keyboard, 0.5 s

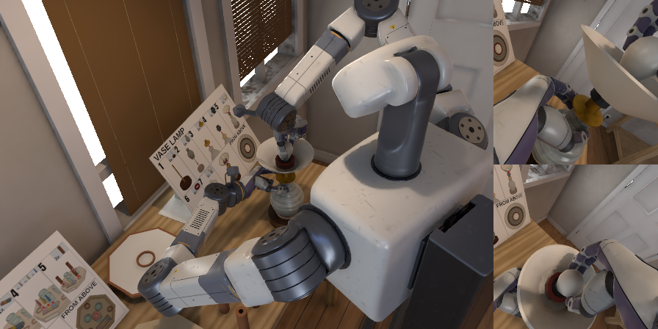R 38 775 908, 0 100 1, 35 0 94, 39, tips 7 18 124, 25 72 125, 6 72 125, -10 43 56, -22 42 51. L 32 908 907, 95 31 -3, -4 0 -100, 40, tips 14 -18 124, 24 -72 126, 7 -75 126, -10 -43 56, -22 -42 51. Base. Camera 1066, -6 67 74, 100 9 0

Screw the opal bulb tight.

R> r21 z22 thumb 6 -9 0 index -1 10 0 middle 0 9 0 ring 0 -3 8 little 1 -3 6 L> a22 r7 w1 z21 thumb 1 9 0 index 0 -12 -1 middle 0 -9 -1 ring 0 2 6 little 1 2 5
